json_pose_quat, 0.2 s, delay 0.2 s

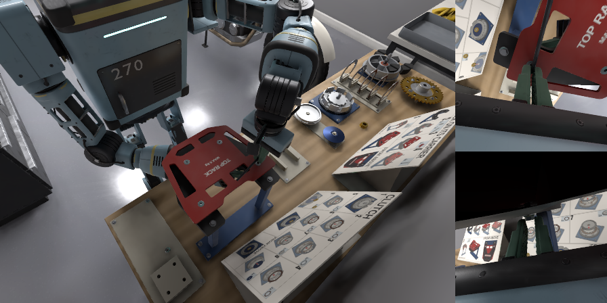R 516 84 166, 81 43 41, 47 -88 0, 13. L 520 86 254, 1 -1 -100, -99 -15 -1, 4. Base. Camera 717 -216 771, -42 39 -82, 63 77 5
{"right": {"position": [0.516, 0.084, 0.166], "rotation": [0.204, -0.528, -0.131, -0.814], "gripper": 0.013}, "left": {"position": [0.520, 0.086, 0.254], "rotation": [0.000, 0.760, -0.650, 0.006], "gripper": 0.004}, "base": [0.000, 0.000, 0.000]}

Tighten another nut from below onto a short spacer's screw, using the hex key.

{"right": {"rotation": [0.204, -0.528, -0.132, -0.814], "gripper": 0.000}, "left": {"rotation": [0.000, 0.395, -0.918, 0.002], "gripper": 0.000}}
